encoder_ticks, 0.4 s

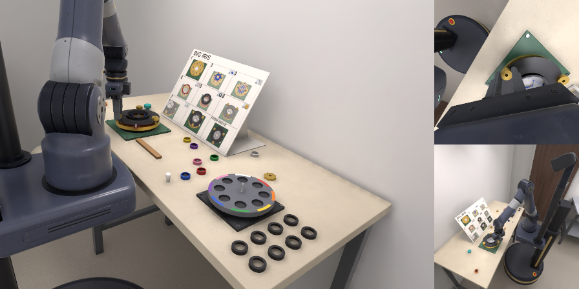R joints -55 33 101 -1 45 -89, 285 323 63, 1 -1 -100, 57 82 0, 24. Torso joints 488. Base. Camera -109 -676 468, 59 68 -43, 78 -61 9
1418,2425,3202,2039,2565,1036,24,488,0,0,2048

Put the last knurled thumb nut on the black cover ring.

1418,2429,3200,2038,2564,1666,0,487,0,0,2048
